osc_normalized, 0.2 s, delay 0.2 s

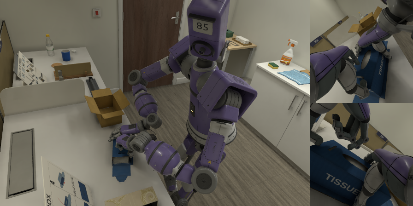R 389 -77 869, 37 -8 -93, 91 -19 37, 96, tips 5 -22 118, 21 111 122, 4 104 126, -13 103 124. L 389 18 908, 7 -16 -99, -45 88 -17, 30, tips 16 -16 107, 16 -78 108, 6 -43 74, -10 -40 66. Base. Camera 539 805 1769, -28 -77 -57, -95 29 8

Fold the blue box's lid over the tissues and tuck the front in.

[0.000, 0.000, 0.000, 0.000, 0.000, 0.000, -0.97, 0.028, 0.118, 0.040, 0.000, 0.000, 0.000, 0.000, 0.000, 0.000, 0.007, 0.059, -0.031, -0.002, 0.003, -0.026, 0.000, 0.000, 0.000, 0.37, 0.000, 0.000, 0.000, 0.000, 0.000, 0.000, 0.000, 0.000, 0.000, 0.000, 0.000, 0.000, 0.000, 0.000, 0.000]
